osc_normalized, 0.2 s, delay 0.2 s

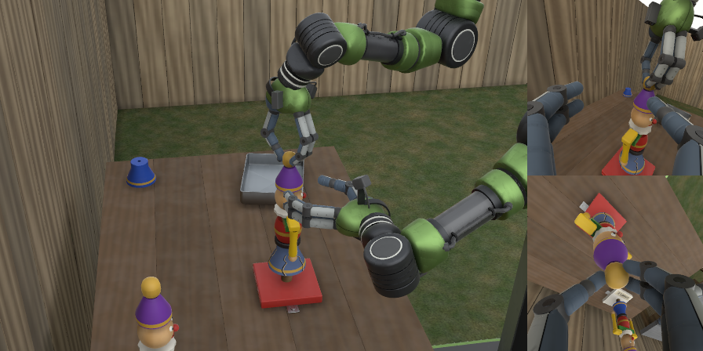R 558 -5 326, 1 22 -97, -73 66 15, 18, tips 0 -18 144, 12 17 146, -12 17 146. L 548 133 328, 62 -79 0, -79 -62 0, 75, tips 0 47 146, 12 -45 147, -12 -45 147. Base. Camera 788 1139 991, -13 -84 -52, -99 15 0

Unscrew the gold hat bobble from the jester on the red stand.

[0.003, 0.006, 0.004, -0.001, 0.000, 0.474, 0.97, 0.000, -0.082, 0.053, 0.000, 0.072, 0.041, 0.000, 0.066, 0.041, 0.000, 0.002, 0.000, 0.000, 0.000, 0.000, -0.20, 0.000, 0.000, 0.000, 0.000, 0.000, 0.000, 0.000, 0.000, 0.000, 0.000, 0.000, 0.000]
